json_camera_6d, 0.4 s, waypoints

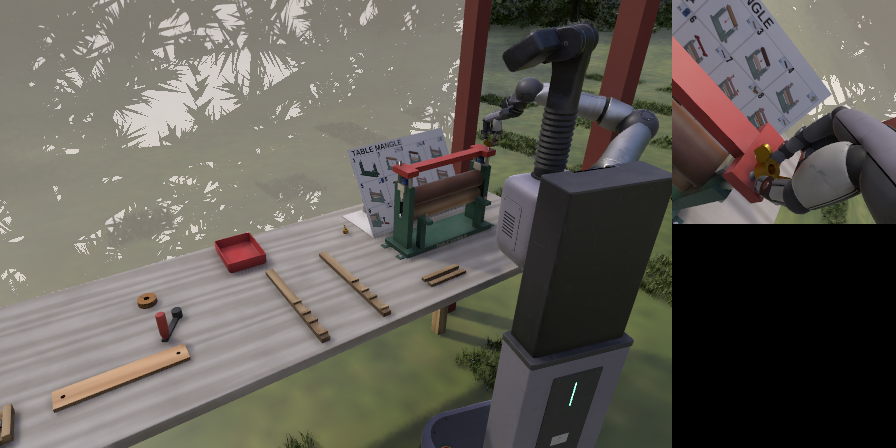R 483 -259 1455, 1 88 48, -51 -41 76, 7, tips 13 25 104, 14 52 106, 6 37 56, -9 35 49. Base. Camera 771, -3 -88 -47
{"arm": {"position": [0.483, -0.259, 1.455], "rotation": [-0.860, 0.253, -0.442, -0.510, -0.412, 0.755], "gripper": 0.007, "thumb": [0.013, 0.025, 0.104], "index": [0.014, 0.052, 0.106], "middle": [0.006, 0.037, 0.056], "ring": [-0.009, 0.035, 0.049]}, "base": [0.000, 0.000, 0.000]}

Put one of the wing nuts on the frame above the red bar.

{"arm": {"position": [0.483, -0.250, 1.459], "rotation": [-0.860, 0.249, -0.445, -0.510, -0.416, 0.753], "gripper": 0.000, "thumb": [0.013, 0.031, 0.103], "index": [0.014, 0.046, 0.104], "middle": [0.006, 0.037, 0.056], "ring": [-0.009, 0.035, 0.049]}, "base": [0.000, 0.000, 0.000]}
